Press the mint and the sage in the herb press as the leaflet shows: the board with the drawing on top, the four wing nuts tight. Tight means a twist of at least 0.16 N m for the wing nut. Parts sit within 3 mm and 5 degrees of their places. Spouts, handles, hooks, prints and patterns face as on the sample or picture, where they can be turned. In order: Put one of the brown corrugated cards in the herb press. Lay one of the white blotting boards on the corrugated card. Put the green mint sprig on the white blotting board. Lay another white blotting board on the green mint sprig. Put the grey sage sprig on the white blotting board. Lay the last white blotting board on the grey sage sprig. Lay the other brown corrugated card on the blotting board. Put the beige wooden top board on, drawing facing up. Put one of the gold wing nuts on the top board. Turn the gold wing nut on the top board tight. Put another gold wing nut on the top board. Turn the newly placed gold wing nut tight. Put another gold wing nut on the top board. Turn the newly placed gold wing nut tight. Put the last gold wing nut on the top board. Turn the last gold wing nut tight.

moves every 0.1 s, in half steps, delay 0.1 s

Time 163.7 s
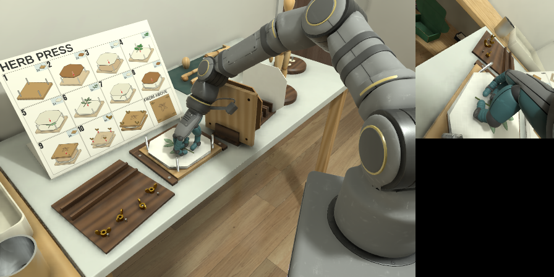C538 R489644418503600502422504438001t515529591i515549592m505537562e559554396

Rt500503499i501494499
Rt500503499
Rt500503500
Rt500499500i500499500
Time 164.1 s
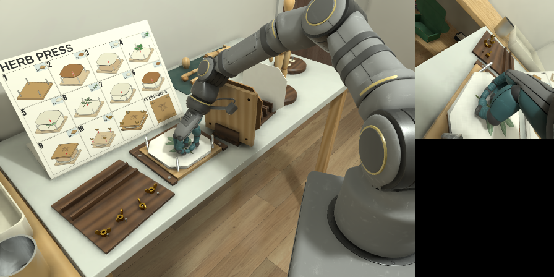C538 R489644418503600502422504438000t515532591i516544592m505537562e559554396

Rt500501498i500497498m500500499
Rt501502497i501496497m500500497
Rt501504498i501496497
Ri501496498m500500497
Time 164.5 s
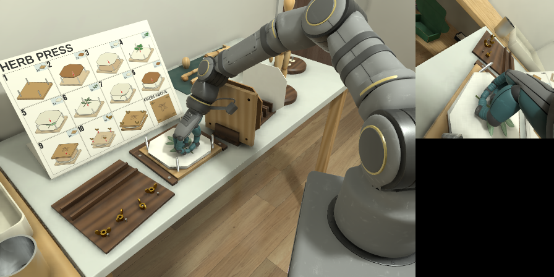C538 R489644418503600502422504438000t515532590i516543591m505537560e559554396

Rm500500497
hold
Rt500504498m500500497
Rt500503498i500497498
Rt500501499i500499499m500500501
